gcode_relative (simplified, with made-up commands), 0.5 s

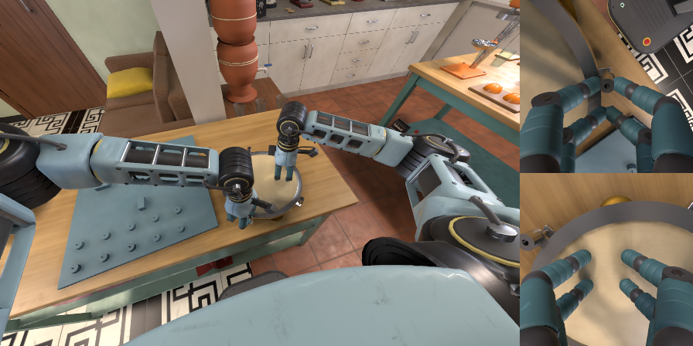R 432 -204 58, 0 0 -100, -92 40 0, 30, tips 19 -23 131, 19 23 131, -19 23 130, -19 -23 131. L 322 -38 63, 0 0 -100, -75 66 0, 8, tips 19 13 130, 19 -12 130, -19 -5 130, -19 5 130. Base. Head -18 54. Camera 121 -22 549, 55 -18 -81, -30 -95 0

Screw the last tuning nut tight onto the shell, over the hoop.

T1 G91 G1 X0.0 Y0.4 Z0.6 A0.0 B0.0 C0.0 S43.5
T1 M100 (thumb) -0.2 -6.3 -0.2
T1 M100 (index) 0.0 7.1 -0.4
T1 M100 (middle) 0.0 4.8 1.1
T1 M100 (ring) 0.0 -6.1 -0.5
T2 G91 G1 X-0.2 Y-0.1 Z0.9 A0.0 B0.0 C0.0 S18.6
T2 M100 (thumb) 1.1 24.3 9.3
T2 M100 (index) -2.0 -39.3 21.2
T2 M100 (middle) 0.0 -34.6 21.0
T2 M100 (ring) 0.0 36.1 21.2
